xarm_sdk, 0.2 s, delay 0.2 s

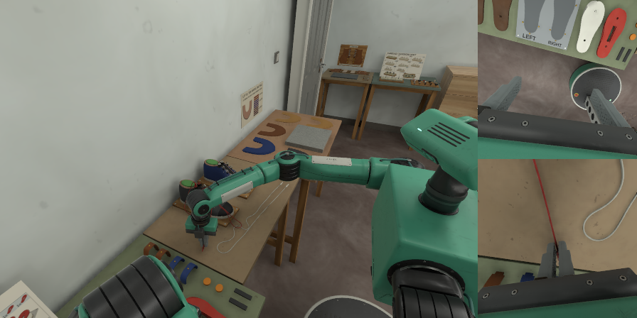R 700 99 35, 0 2 -100, -96 -27 -1, 5. L 456 533 367, 0 0 -100, 0 -100 0, 110. Base. Camera 314 599 817, 35 -76 -54, -91 -41 -2
right.set_servo_cartesian([700.0, 98.5, 35.5, -179.6, 0.8, -74.1])
right.set_gripper_position(42)
left.set_servo_cartesian([456.1, 533.1, 367.4, 179.9, 0.2, 0.0])
left.set_gripper_position(850)
base.move(0.0, 0.0, 0.0)

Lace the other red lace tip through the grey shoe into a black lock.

right.set_servo_cartesian([623.2, 139.2, 88.6, -179.8, 0.8, -62.4])
right.set_gripper_position(0)
left.set_servo_cartesian([455.6, 533.3, 367.2, 179.9, 0.1, 0.0])
base.move(0.0, -0.2, 0.0)
